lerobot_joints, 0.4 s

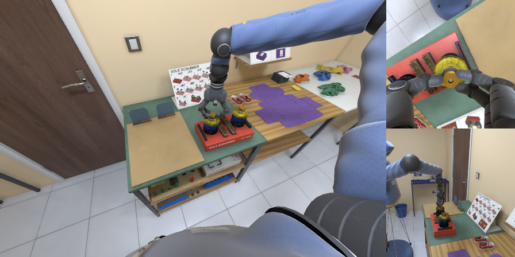R joints 117 45 -117 121 -74 12 97, 657 -242 955, 1 0 -100, 39 92 0, 23, tips 0 -25 158, 15 20 160, -15 20 160. Torso joints 636. Head -12 47. Camera 133 -23 1451, 67 -14 -73, -21 -98 0
{"j1.pos": 117.2, "j2.pos": 44.7, "j3.pos": -117.0, "j4.pos": 120.9, "j5.pos": -74.2, "j6.pos": 11.7, "j7.pos": 96.6, "grip.pos": 15, "thumb_x.pos": 0.0, "thumb_y.pos": -25.3, "thumb_z.pos": 158.4, "index_x.pos": 15.2, "index_y.pos": 20.2, "index_z.pos": 159.9, "middle_x.pos": -15.2, "middle_y.pos": 19.6, "middle_z.pos": 160.0, "t1.pos": 636.0, "pan.pos": -12.0, "tilt.pos": 46.9}

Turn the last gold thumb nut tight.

{"j1.pos": 115.7, "j2.pos": 45.3, "j3.pos": -114.8, "j4.pos": 120.5, "j5.pos": -75.9, "j6.pos": 11.9, "j7.pos": 141.5, "grip.pos": 5, "thumb_x.pos": 0.0, "thumb_y.pos": -18.1, "thumb_z.pos": 155.3, "index_x.pos": 15.2, "index_y.pos": 12.9, "index_z.pos": 156.8, "middle_x.pos": -15.2, "middle_y.pos": 12.5, "middle_z.pos": 156.7, "t1.pos": 635.7, "pan.pos": -12.0, "tilt.pos": 46.9}
